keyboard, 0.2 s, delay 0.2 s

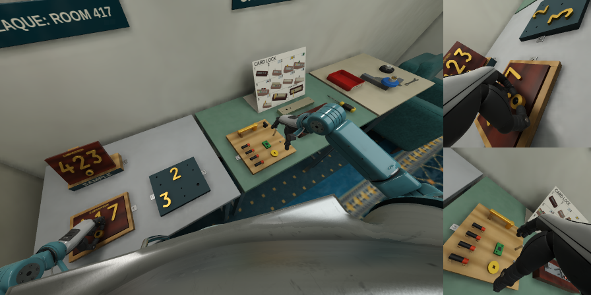R 247 487 393, 0 100 0, -25 0 97, 96, tips 15 -12 123, 21 106 124, 4 106 125. L -461 651 48, 1 100 0, -3 0 -100, 13, tips 17 -27 107, 18 -65 108, 7 -45 64. Base. Camera 676, 0 82 57, 100 0 0

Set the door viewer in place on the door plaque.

L> e13 x3
